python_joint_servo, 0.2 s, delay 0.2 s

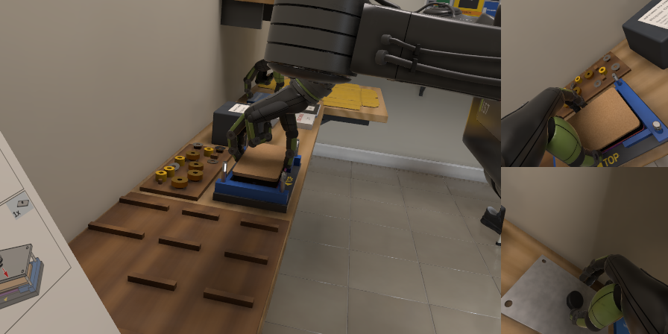R joints 115 81 -125 85 88 -35 9, 527 -530 57, 14 -1 -99, 99 -5 14, 48, tips 15 15 125, 24 78 125, 6 78 126, -10 40 66, -21 39 59. L joints 95 9 -99 109 55 -88 102, 437 -56 53, 0 0 -100, -100 1 0, 72, tips 15 -4 125, 24 -91 125, 6 -90 125, -10 -43 56, -22 -42 51. Torso joints 334. Base. Camera 330 717 327, 15 -92 -35, -98 -20 10
right.servo_j([1.999, 1.408, -2.186, 1.482, 1.541, -0.608, 0.159])
right.gripper.move(0.048)
right.move_thumb(0.015, 0.015, 0.125)
right.move_index(0.024, 0.078, 0.125)
right.move_middle(0.006, 0.078, 0.126)
right.move_ring(-0.010, 0.040, 0.066)
right.move_little(-0.021, 0.039, 0.059)
left.servo_j([1.652, 0.164, -1.726, 1.899, 0.959, -1.529, 1.785])
left.gripper.move(0.072)
left.move_thumb(0.015, -0.004, 0.125)
left.move_index(0.024, -0.091, 0.125)
left.move_middle(0.006, -0.090, 0.125)
left.move_ring(-0.010, -0.043, 0.056)
left.move_little(-0.022, -0.042, 0.051)
torso.move(0.334)
base.move(0.000, 0.000, 0.000)

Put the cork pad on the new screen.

right.servo_j([1.998, 1.408, -2.187, 1.482, 1.540, -0.605, 0.160])
right.move_ring(-0.010, 0.040, 0.065)
left.servo_j([1.645, 0.142, -1.760, 1.881, 0.953, -1.517, 1.786])
left.gripper.move(0.057)
left.move_thumb(0.015, -0.015, 0.125)
left.move_index(0.024, -0.086, 0.126)
left.move_middle(0.006, -0.084, 0.125)
left.move_little(-0.021, -0.041, 0.051)
torso.move(0.335)
